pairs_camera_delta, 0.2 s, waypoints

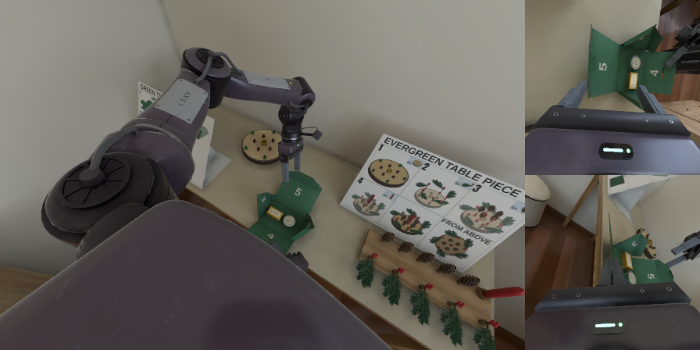R 40 235 650, -44 -47 76, 34 -88 -34, 1. L 107 -9 734, 7 90 43, -51 40 -76, 94. Base. Camera 718, 0 -58 -82

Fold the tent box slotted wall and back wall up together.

R: position x=+5 y=-9 z=-2 rotation rx=-6.6 ry=-3.3 rz=+2.3 grip=-1 | L: position x=-2 y=+16 z=+26 rotation rx=-1.0 ry=-0.1 rz=-0.5 | base forward=+0 left=+0 turn_left=+0.0
